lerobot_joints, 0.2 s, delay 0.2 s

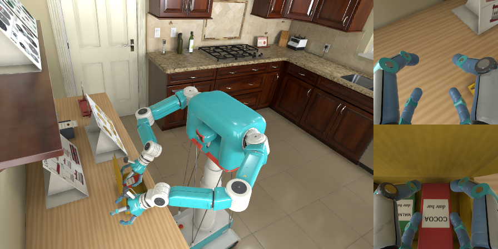R joints 71 22 -69 88 -145 89 40, 565 -55 89, 61 -11 -79, -66 -62 -42, 63, tips 0 -36 123, 36 0 123, 0 40 123, -40 0 123. L joints 74 48 -70 74 -97 34 -42, 687 162 163, 61 -49 -62, -11 -83 55, 66, tips 0 40 123, 40 0 123, 0 -40 123, -39 0 123. Torso joints 480. Base. Camera 878 791 1029, -51 -66 -55, -82 56 9
{"right_j1.pos": 71.5, "right_j2.pos": 22.3, "right_j3.pos": -68.6, "right_j4.pos": 88.1, "right_j5.pos": -145.1, "right_j6.pos": 89.3, "right_j7.pos": 40.2, "right_grip.pos": 50, "right_thumb_x.pos": 0.0, "right_thumb_y.pos": -36.4, "right_thumb_z.pos": 123.1, "right_index_x.pos": 36.3, "right_index_y.pos": 0.0, "right_index_z.pos": 123.1, "right_middle_x.pos": 0.0, "right_middle_y.pos": 40.0, "right_middle_z.pos": 123.3, "right_ring_x.pos": -39.7, "right_ring_y.pos": 0.0, "right_ring_z.pos": 123.2, "left_j1.pos": 74.0, "left_j2.pos": 48.0, "left_j3.pos": -69.8, "left_j4.pos": 74.2, "left_j5.pos": -96.8, "left_j6.pos": 33.9, "left_j7.pos": -42.4, "left_grip.pos": 52, "left_thumb_x.pos": 0.0, "left_thumb_y.pos": 39.7, "left_thumb_z.pos": 122.9, "left_index_x.pos": 39.9, "left_index_y.pos": 0.0, "left_index_z.pos": 122.7, "left_middle_x.pos": 0.0, "left_middle_y.pos": -39.6, "left_middle_z.pos": 122.9, "left_ring_x.pos": -39.5, "left_ring_y.pos": 0.0, "left_ring_z.pos": 123.4, "t1.pos": 479.6, "forward.pos": 0.0, "left.pos": 0.0, "turn_left.pos": 0.0}

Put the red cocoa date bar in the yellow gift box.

{"right_j1.pos": 68.2, "right_j2.pos": 20.8, "right_j3.pos": -71.5, "right_j4.pos": 84.7, "right_j5.pos": -148.6, "right_j6.pos": 84.7, "right_j7.pos": 41.3, "right_grip.pos": 33, "right_thumb_x.pos": 0.0, "right_thumb_y.pos": -48.4, "right_thumb_z.pos": 123.1, "right_index_x.pos": 48.3, "right_index_y.pos": 0.0, "right_index_z.pos": 123.1, "right_middle_x.pos": 0.0, "right_middle_y.pos": 12.0, "right_middle_z.pos": 114.3, "right_ring_x.pos": -11.7, "right_ring_y.pos": 0.0, "right_ring_z.pos": 114.2, "left_j1.pos": 74.0, "left_j2.pos": 48.0, "left_j3.pos": -69.8, "left_j4.pos": 74.3, "left_j5.pos": -96.8, "left_j6.pos": 33.9, "left_j7.pos": -42.3, "left_grip.pos": 52, "left_thumb_x.pos": 0.0, "left_thumb_y.pos": 40.1, "left_thumb_z.pos": 123.0, "left_index_x.pos": 40.2, "left_index_y.pos": 0.0, "left_index_z.pos": 122.7, "left_middle_x.pos": 0.0, "left_middle_y.pos": -39.9, "left_middle_z.pos": 122.9, "left_ring_x.pos": -39.1, "left_ring_y.pos": 0.0, "left_ring_z.pos": 123.4, "t1.pos": 479.6, "forward.pos": 0.0, "left.pos": 0.0, "turn_left.pos": 0.0}
